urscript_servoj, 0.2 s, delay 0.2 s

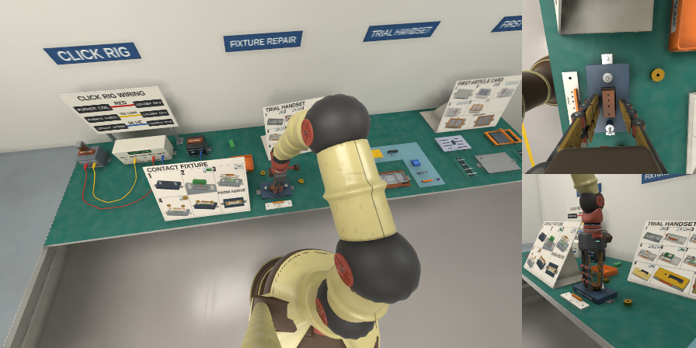R joints -22 19 39 97 0 25 -85, 493 190 51, -1 0 -100, 96 29 -1, 42. Torso joints 265. Base. Camera 44 204 939, 49 7 -87, 15 -99 0
servoj([-0.3876, 0.3333, 0.6877, 1.6881, 0.0037, 0.4331, -1.4780])
rq_move(173)
set_torso([0.265])
set_base([0.000, 0.000, 0.0000])

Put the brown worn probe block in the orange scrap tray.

servoj([-0.3893, 0.3344, 0.6866, 1.6867, 0.0024, 0.4360, -1.4751])
rq_move(225)
